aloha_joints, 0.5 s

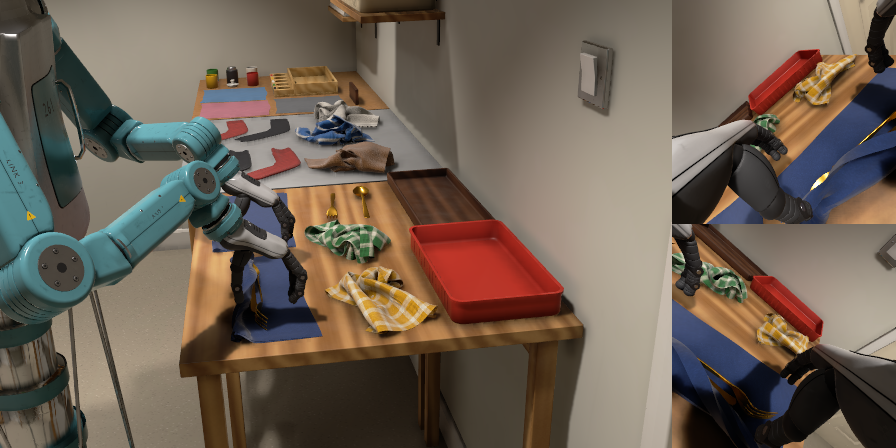R joints 22 27 -49 111 3 -79 59, 425 -125 58, -2 6 -100, 100 -6 -3, 70, tips 15 4 125, 21 89 126, 4 90 125. L joints 25 24 -51 107 6 -75 53, 440 96 59, -2 -5 -100, -100 6 2, 70, tips 15 -4 124, 21 -89 126, 4 -89 125. Torso joints 388. Base. Camera 347 -1220 603, 17 92 -37, 98 -19 -3
[0.439, 0.423, -0.891, 1.860, 0.098, -1.309, 0.926, 0.73, 0.015, -0.004, 0.124, 0.021, -0.089, 0.126, 0.004, -0.089, 0.125, 0.377, 0.474, -0.857, 1.935, 0.055, -1.370, 1.023, 0.73, 0.015, 0.004, 0.125, 0.021, 0.089, 0.126, 0.004, 0.090, 0.125, 0.388, 0.000, 0.000, 0.000]

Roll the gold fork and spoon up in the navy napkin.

[0.554, 0.404, -0.850, 1.756, 0.282, -1.407, 0.813, 0.73, 0.015, -0.004, 0.124, 0.021, -0.089, 0.126, 0.004, -0.090, 0.125, 0.479, 0.476, -0.802, 1.856, 0.251, -1.456, 0.913, 0.73, 0.015, 0.005, 0.124, 0.021, 0.089, 0.126, 0.004, 0.090, 0.125, 0.388, 0.000, 0.000, 0.000]
